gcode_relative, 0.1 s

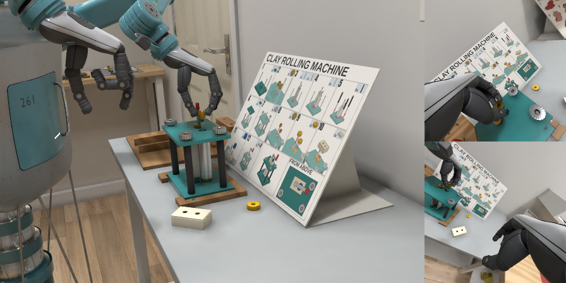R 448 -302 263, 0 0 -100, 97 26 0, 24, tips 15 19 125, 15 74 125, 6 43 74. L 527 -6 178, 5 -13 -99, -95 -32 0, 15, tips 16 -32 124, 24 -61 125, 7 -62 125. Base. Camera 730 -923 393, -19 94 -29, 98 17 -8

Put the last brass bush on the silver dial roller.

T1 G91 G1 X0.0 Y0.0 Z0.0 A0.0 B0.0 C0.0 S24.8
T2 G91 G1 X0.0 Y-0.1 Z-2.0 A0.0 B0.0 C0.0 S0.0
